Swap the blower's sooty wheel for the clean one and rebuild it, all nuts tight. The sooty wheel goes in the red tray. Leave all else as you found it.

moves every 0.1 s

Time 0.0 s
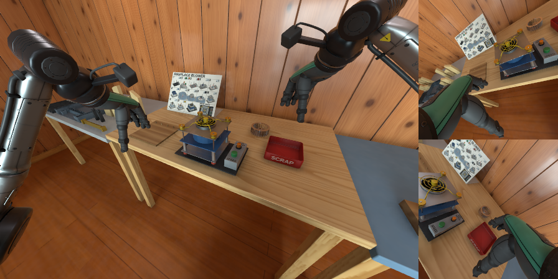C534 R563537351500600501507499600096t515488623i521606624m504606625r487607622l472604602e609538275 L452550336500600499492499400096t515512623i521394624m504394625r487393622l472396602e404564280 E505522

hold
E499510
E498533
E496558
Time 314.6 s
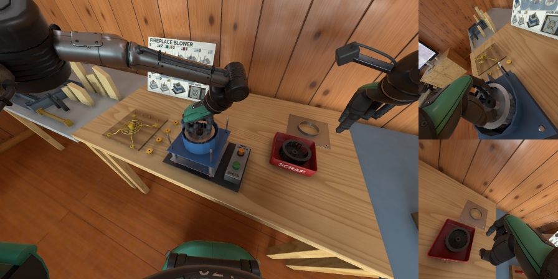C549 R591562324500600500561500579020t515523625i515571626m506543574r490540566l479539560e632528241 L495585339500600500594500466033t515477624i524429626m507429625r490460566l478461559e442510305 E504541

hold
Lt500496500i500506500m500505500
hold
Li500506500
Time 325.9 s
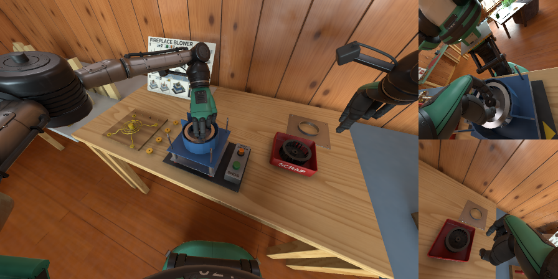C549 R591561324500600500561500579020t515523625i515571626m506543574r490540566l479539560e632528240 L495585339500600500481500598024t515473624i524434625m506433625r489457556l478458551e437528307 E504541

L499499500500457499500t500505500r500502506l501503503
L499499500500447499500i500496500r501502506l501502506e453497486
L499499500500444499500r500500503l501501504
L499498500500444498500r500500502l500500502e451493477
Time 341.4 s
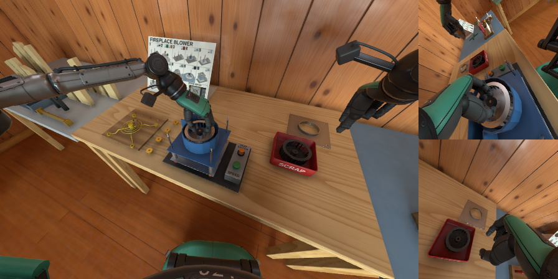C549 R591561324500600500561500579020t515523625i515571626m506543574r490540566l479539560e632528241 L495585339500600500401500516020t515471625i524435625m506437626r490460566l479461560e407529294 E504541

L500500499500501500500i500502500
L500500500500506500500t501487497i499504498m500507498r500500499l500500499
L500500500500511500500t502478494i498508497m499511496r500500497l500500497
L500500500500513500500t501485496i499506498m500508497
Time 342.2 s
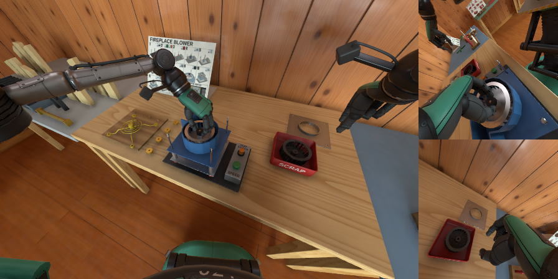C549 R591561324500600500561500579020t515523625i515571626m506543574r490540566l479539560e632528240 L495585339500600500410500543017t516469624i524436625m506439625r490460561l479460555e412531298 E504541

L500500499500508500500l500500498
L500500499500507500500t501474490i498512496m500511495r500499497l500500498
L500499499500507500500t501473489i498513495m500512494l500499498
L501499499500507501500t501472488i498514495r500499498l500499498
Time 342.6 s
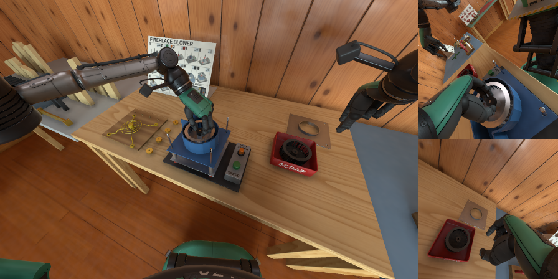C549 R591561324500600500561500579020t515523625i515571626m506543574r490540566l479539560e632528240 L495585339500600500414500552016t516469624i523436625m506439625r490460558l479460553e415531299 E504541

L500499499500507501500r500499498
L500499499500507500500l500499499
L500499499500507500500
L500499498500507500500t500472489r499498499
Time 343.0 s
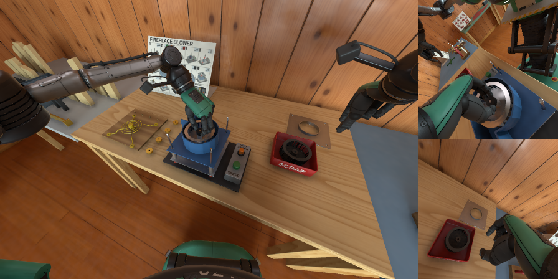C549 R591561324500600500561500579020t515523625i515571626m506543574r490540566l479539560e632528240 L495585339500600500420500560016t516469624i523436625m506439625r490459556l478458551e417532301 E504541

L500499498500507500500
L500499498500507500500
L500500498500507500500e507497503
L500499498500507501500
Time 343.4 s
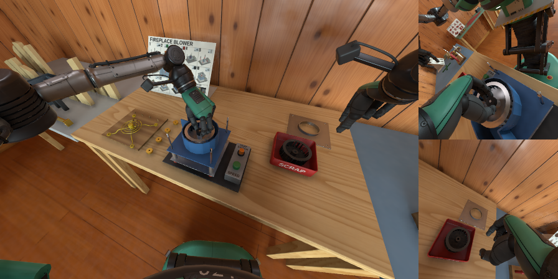C549 R591561324500600500561500579020t515523625i515571626m506543574r490540566l479539560e632528240 L495585339501600500428500569016t516469624i523436625m506440625r490457556l478458551e420532302 E504541

L500499498500507501500
L500499498500505500500
hold
Lt498472488m499511495
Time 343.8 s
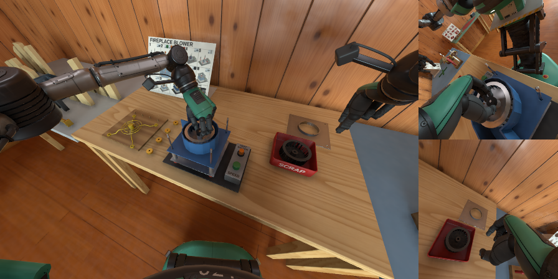C549 R591562324500600500561500579020t515523625i515571626m506543574r490540566l479539560e632528240 L495586339500600500432500573016t517469624i523436625m506440625r490457556l478458551e422532303 E504541

hold
hold
L500499499500503500500
L500499499500506500500
L500499498500507501500
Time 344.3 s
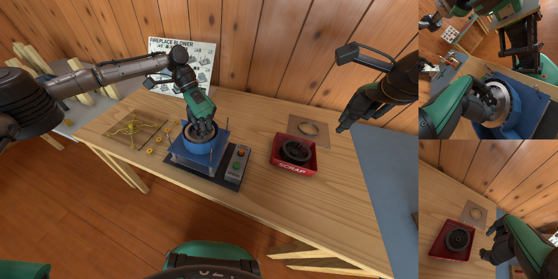C549 R591562324500600500561500579020t515523625i515571626m506543574r490540566l479539560e632528240 L495586339501600500435500576015t517469624i523436625m505440624r490457556l478458551e423532303 E504541

L500499498500508501500
L500499498500508500500t497472488i499514495
L500499498500507500500
L500499498500507500500
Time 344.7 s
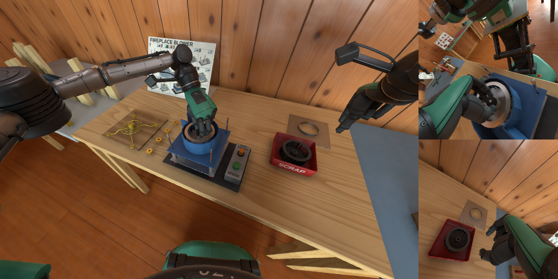C549 R591562324500600500561500579020t515523625i515571626m506543574r490540566l479539560e632528240 L495586339500600500443500582015t517469624i523436625m505441624r490457556l478458551e426532304 E504541

L500499498500507500500
L500499498500505501500
Lt496472488
hold
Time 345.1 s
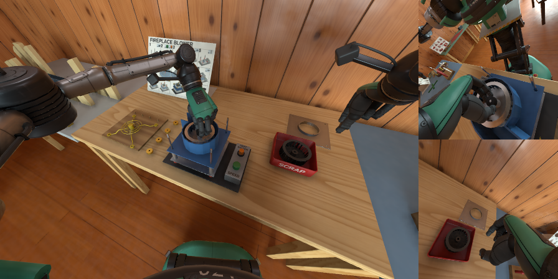C549 R591562324500600500561500579020t515523625i515571626m506543574r490540566l479539560e632528240 L495586339500600500448500586015t517469624i523436625m505441624r490457556l478458551e427532305 E504541

L499499498500501500500
hold
Lt495472488
L499499498500503500500
L499499498500506500500
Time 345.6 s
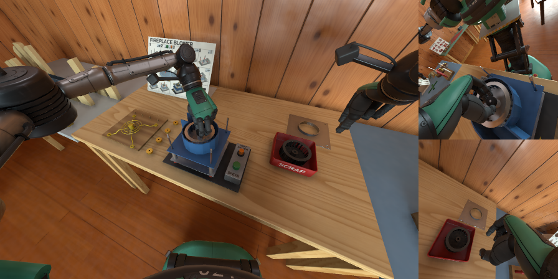C549 R591562324500600500561500579020t515523625i515571626m506543574r490540566l479539560e632528240 L495586339500600500450500586015t516469624i523435625m505441624r490457556l478458551e428532305 E504541

L500500498500508500500
L500500498500508501500
L500499498500508501500
L499499498500508501500
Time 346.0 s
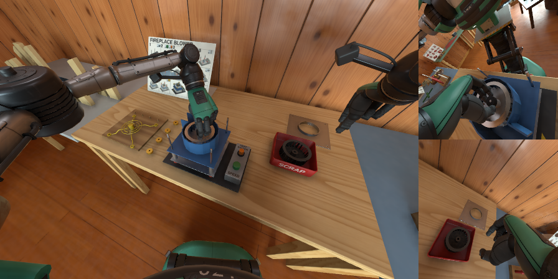C549 R591562324500600500561500579020t515523625i515571626m506543574r490540566l479539560e632528240 L495586339500600500459500591015t516469624i523435625m505441624r490457556l478458551e431533306 E504541

L499500498500508500500t495472488m501509496e505496501
L499500497501508500500
hold
L499499498
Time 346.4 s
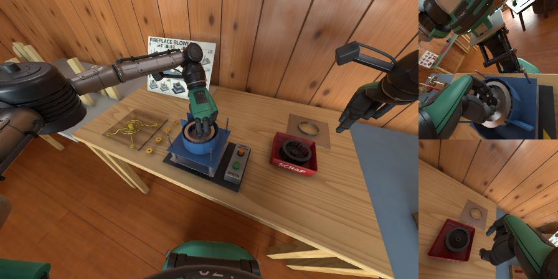C549 R591562324500600500561500579020t515523625i515571626m506543574r490540566l479539560e632528240 L495586339501600500467500594016t516469624i524435625m505441624r490457556l478458551e432531306 E504541

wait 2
Lt496485495i499507498m500504498
Lt500499500i500501500m500501500
L499500498500500501500t500501500i500499500m500499500
L499500498500497501500t500501500i500498500m500498500
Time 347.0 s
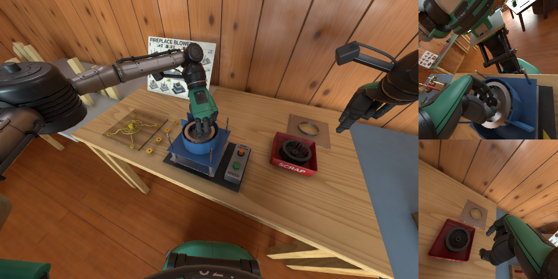C549 R591561324500600500561500579020t515523625i515571626m506543574r490540566l479539560e632528241 L495585339500600500467500594019t516472625i524435625m505440625r490457556l478458551e432531306 E504541

L499500499500491500500t499501500i500497500m500497500
L499500500500484500500t500501499i500497500m500497500
L499499500500473500500t500506499i500494500m500490500r500501504l501502502
L499499500500464499500i500496500m501491500l500501503e466499488
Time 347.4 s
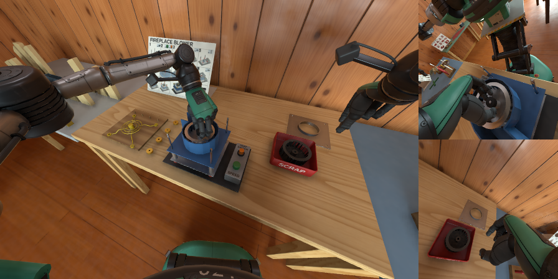C549 R591562324500600500561500579020t515523625i515571626m506543574r490540566l479539560e632528240 L495586339499600500439499579029t515475624i524429625m505433625r490458558l478459552e426532304 E504541

L498499500500459499500t500504500i500499500r500502507l501502505
L499499500500459499500m501496501l500501504
L500499499500459499500t500499501i500501500r500500503e465494481
L500499499500462499500m500497501r500500502l500500502
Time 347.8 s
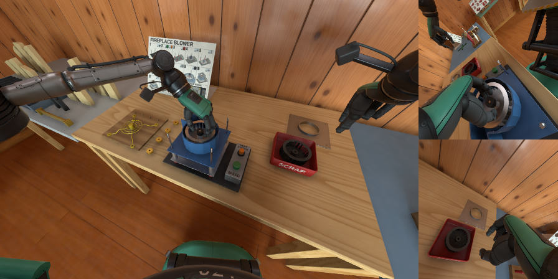C549 R591561324500600500561500579020t515523625i515571626m506543574r490540566l479539560e632528241 L495585339499600500407499537033t515478624i524429625m507430625r490459563l478460557e411530297 E504541

L500499500500476499500r500500502
Ll501500502
Lr500500502
hold
Lt500496499i500502500m500502500
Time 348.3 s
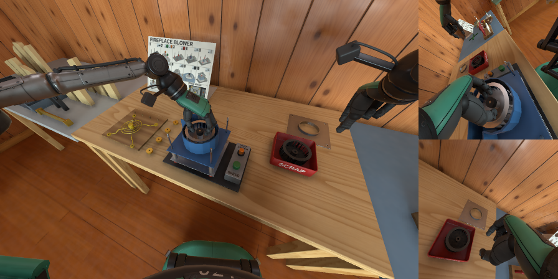C549 R591561324500600500561500579020t515523625i515571626m506543574r490540566l479539560e632528241 L495585339500600500401500517033t515477625i524429625m507429625r490459566l479460559e407529294 E504541

Lt500494500i500504500m500505500
L500501500i500504500
Lt500496500i500504500m500505500
Lt500496500i500504500m500505500
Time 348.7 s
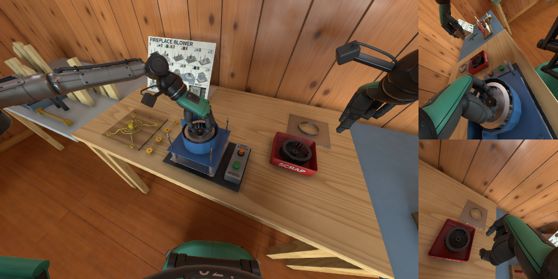C549 R591561324500600500561500579020t515523625i515571626m506543574r490540566l479539560e632528241 L495585339500600500401500517023t515472625i524434625m506434625r490459566l479460559e407529294 E504541

Lt499500500i500504500m500505500
Li500505500m500505500
Lt500494498i499502499m500503499
Lt502481495i499507498m499507497r500500498l500500498
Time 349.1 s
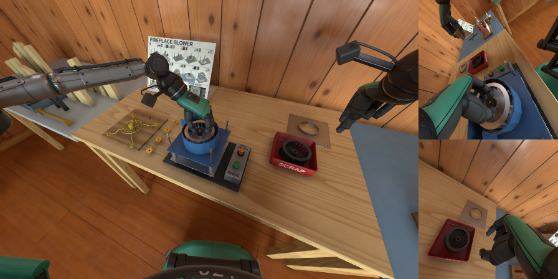C549 R591561324500600500561500579020t515523625i515571626m506543574r490540566l479539560e632528241 L495585339500600500401500517019t515471624i524437625m507438626r490459566l479460559e407529295 E504541

L499500500500505500500t503471489i498511496m499511494r500500497
L499499500500511500500t504470488i498513496m499512494l501500497
L500499500500514500500t503471488i498515495m500514494r500500497
L501499499500514500500r500500497l501499498
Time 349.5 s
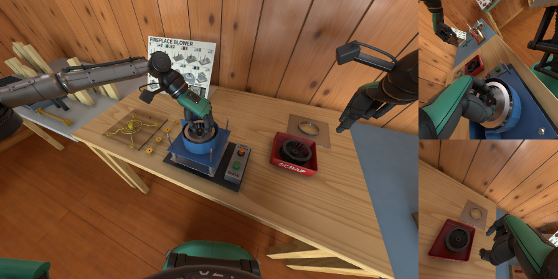C549 R591561324500600500561500579020t515523625i515571626m506543574r490540566l479539560e632528240 L495585339500600500405500532016t517468624i524436625m506439625r490459562l479460556e409531296 E504541

L501499499500513500500i497516494l500500498e510499506
L500499498500512500500r500500497l500500498
L500499498500510501500
L500500498500508501500t497472488m499512494r500499497l500499498
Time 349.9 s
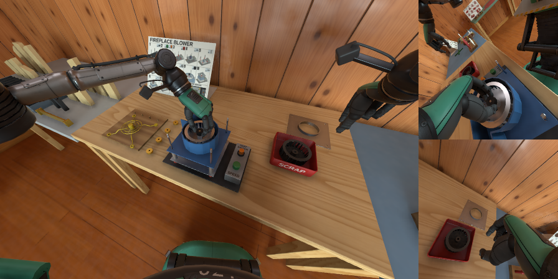C549 R591562324500600500561500579020t515523625i515571626m506543574r490540566l479539560e632528240 L495586339500600500412500547016t520468624i523436625m506440625r490459559l479460554e413531298 E504541

L500499498500508500500
L499499498500508500500
L500499498500507501500t495472489r500499498l500499498
L500499498500507501500
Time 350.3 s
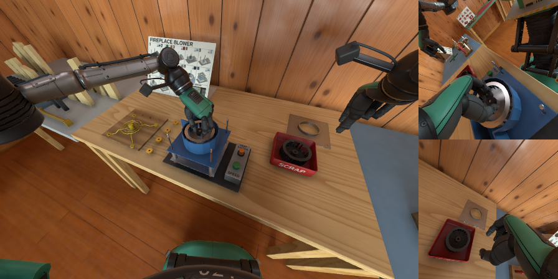C549 R591562324500600500561500579020t515523625i515571626m506543574r490540566l479539560e632528240 L495586339500600500417500556014t520468624i523436625m504440625r490458557l478459551e415532300 E504541

L500499498500507500500
L500499498499508500500t493473489r500499499
L500499498499508501500
L500499497500508501500t491473488i498517494
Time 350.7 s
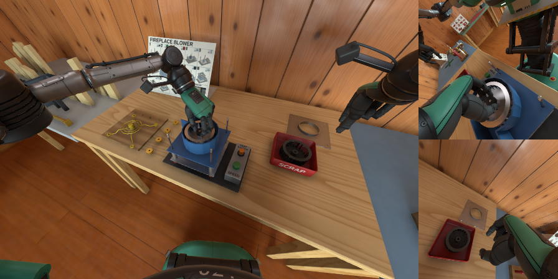C549 R591562324500600500561500579020t515523625i515571626m506543574r490540566l479539560e632528240 L495586339500600500423500564014t521467624i523436625m504441625r490457556l478458551e418532301 E504541

L500499497500508500500
L500499497500508500500t489473488m502510495
L500499497500508500500
L500499497500507501500
